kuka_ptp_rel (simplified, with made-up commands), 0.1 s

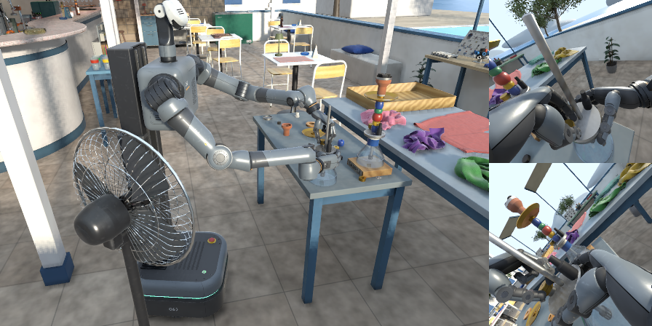R joints 35 9 -12 59 94 -41 12, 698 29 845, -6 99 -9, 99 5 -11, 80, tips 16 -6 124, 28 98 124, 6 83 124, -16 87 121. L joints 49 37 -46 86 51 -58 37, 688 62 886, -7 -25 -97, -96 28 -1, 14, tips 20 -32 123, 25 -59 123, 6 -66 125, -14 -43 56. Torso joints 619. Base. Camera 457 -1365 1492, -7 89 -45, 100 8 -1

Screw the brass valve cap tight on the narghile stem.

R: GRIP(65.4)
L: PTP_REL {A1 0.06, A2 -0.08, A3 0.03, A4 -0.07, A5 0.01, A6 -0.15, A7 0.22}
L: GRIP(0.1)
L: SET_thumb({thumb_x 2.7, thumb_y 7.0, thumb_z 2.5})
L: SET_index({index_x 0.0, index_y -1.1, index_z 0.9})
L: SET_middle({middle_x 0.0, middle_y -4.8, middle_z 2.1})
